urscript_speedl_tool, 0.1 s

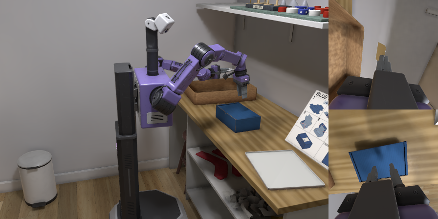R 440 596 1735, 17 98 5, 30 0 -95, 36. L 449 591 2288, 90 -5 43, -5 -100 -1, 0. Base. Camera 778, 0 37 93, 100 1 0

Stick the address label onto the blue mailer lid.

speedl(in_tool([0.000, 0.000, 0.000, 0.00, 0.00, 0.00]), a=5) # right
rq_move(157) # right
speedl(in_tool([-0.215, 0.001, -0.086, 0.00, 0.00, 0.00]), a=5) # left
rq_move(255) # left
set_base([0.000, 0.000, 0.00])
